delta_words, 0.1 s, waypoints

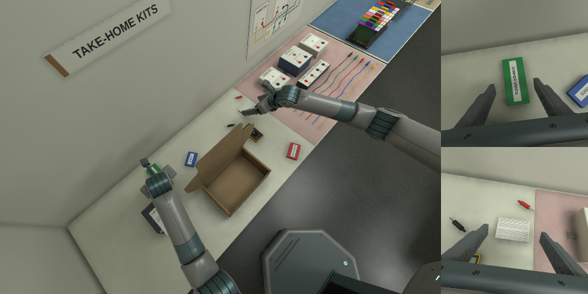R 118 813 606, -43 78 44, 71 -1 71, 110. L -311 810 242, -36 86 36, 71 0 71, 81. Base. Camera 867, -5 90 42, 100 5 0

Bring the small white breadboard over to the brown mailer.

R left 7 down 15 away 4 tipaway 0 L left 5 down 11 away 7 tipaway 0 B500500500
